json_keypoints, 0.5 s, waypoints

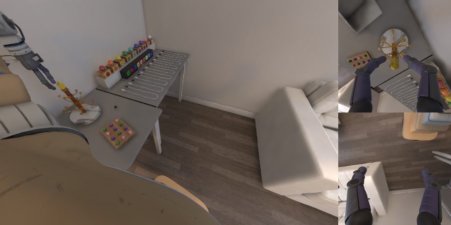R 340 -375 302, 0 0 -100, 0 100 0, 126, tips 0 -74 146, 0 74 147. L 173 762 255, 0 1 -100, 42 91 1, 38, tips 0 28 146, 0 -27 146. Base. Head 32 50. Camera 87 42 585, 54 34 -77, 53 -85 0
{"right": {"points": [340.0, -374.8, 422.1, 339.7, -447.9, 302.1, 339.8, -301.8, 302.1], "thumb": [0.0, -74.4, 146.1], "index": [0.0, 73.6, 146.7]}, "left": {"points": [173.4, 760.7, 375.2, 185.7, 788.3, 255.5, 161.1, 735.3, 255.0], "thumb": [0.0, 27.8, 145.6], "index": [0.0, -27.2, 146.4]}, "base": [0.0, 0.0, 0.000], "head": [0.559, 0.873]}

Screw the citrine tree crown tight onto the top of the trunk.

{"right": {"points": [339.7, -374.8, 422.3, 339.5, -447.7, 302.2, 339.6, -301.6, 302.3]}, "left": {"points": [193.9, 749.8, 398.0, 204.9, 777.5, 278.2, 183.0, 723.2, 277.9], "thumb": [0.0, 27.9, 145.6], "index": [0.0, -27.3, 146.4]}, "head": [0.557, 0.873]}
